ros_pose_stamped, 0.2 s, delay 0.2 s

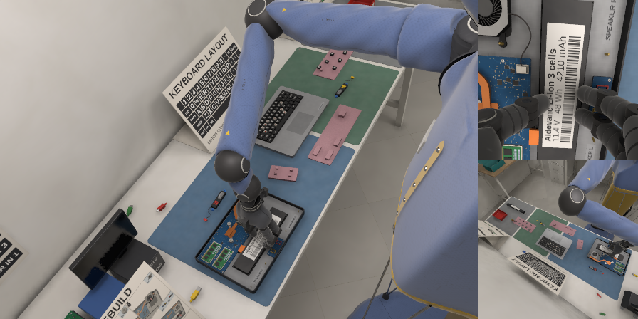R 554 -12 41, -1 -1 -100, -98 21 1, 32, tips 0 -22 176, 15 32 178, -15 32 178. Base. Camera 207 581 1239, 33 -55 -77, -92 -35 -14
pose: {position: {x: 0.5537, y: -0.0123, z: 0.0409}, orientation: {x: 0.629, y: -0.777, z: 0.001, w: 0.008}}
gripper: {position: 0.0319}
thumb: {thumb_x: 0.0000, thumb_y: -0.0222, thumb_z: 0.1764}
index: {index_x: 0.0152, index_y: 0.0322, index_z: 0.1781}
middle: {middle_x: -0.0152, middle_y: 0.0321, middle_z: 0.1780}
base: {forward: 0.0000, left: 0.0000, turn_left: 0.000}

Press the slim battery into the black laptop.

pose: {position: {x: 0.5532, y: -0.0126, z: 0.0308}, orientation: {x: 0.629, y: -0.777, z: 0.001, w: 0.008}}
gripper: {position: 0.0170}
thumb: {thumb_x: 0.0000, thumb_y: 0.0027, thumb_z: 0.1652}
index: {index_x: 0.0152, index_y: 0.0130, index_z: 0.1719}
middle: {middle_x: -0.0152, middle_y: 0.0128, middle_z: 0.1722}
